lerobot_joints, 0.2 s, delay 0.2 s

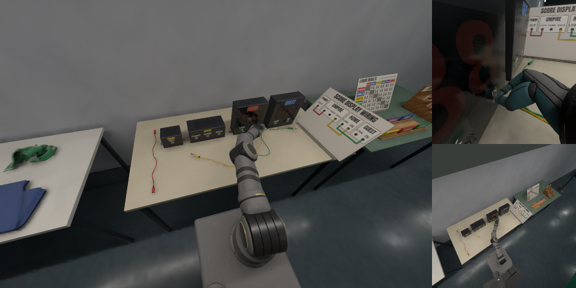R joints 5 87 -51 49 71 8 46, 689 -323 57, 71 5 -71, 7 -100 0, 0, tips 13 34 103, 15 44 104, 6 36 58. Torso joints 589. Base. Head -14 49. Camera 13 140 758, 64 -16 -75, -24 -97 0
{"j1.pos": 4.5, "j2.pos": 87.2, "j3.pos": -50.6, "j4.pos": 48.6, "j5.pos": 71.0, "j6.pos": 8.2, "j7.pos": 46.5, "grip.pos": 0, "thumb_x.pos": 13.4, "thumb_y.pos": 33.7, "thumb_z.pos": 103.2, "index_x.pos": 14.5, "index_y.pos": 44.0, "index_z.pos": 103.9, "middle_x.pos": 5.6, "middle_y.pos": 36.3, "middle_z.pos": 57.7, "t1.pos": 589.0, "forward.pos": 0.0, "left.pos": 0.0, "turn_left.pos": 0.0, "pan.pos": -14.0, "tilt.pos": 49.1}

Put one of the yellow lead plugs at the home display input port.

{"j1.pos": 7.8, "j2.pos": 81.0, "j3.pos": -37.7, "j4.pos": 54.2, "j5.pos": 70.7, "j6.pos": 2.0, "j7.pos": 33.7, "grip.pos": 0, "thumb_x.pos": 13.9, "thumb_y.pos": 42.1, "thumb_z.pos": 100.6, "index_x.pos": 15.9, "index_y.pos": 34.7, "index_z.pos": 101.3, "middle_x.pos": 5.5, "middle_y.pos": 36.6, "middle_z.pos": 61.6, "t1.pos": 588.6, "forward.pos": 0.2, "left.pos": 0.0, "turn_left.pos": 0.0, "pan.pos": -13.9, "tilt.pos": 49.1}
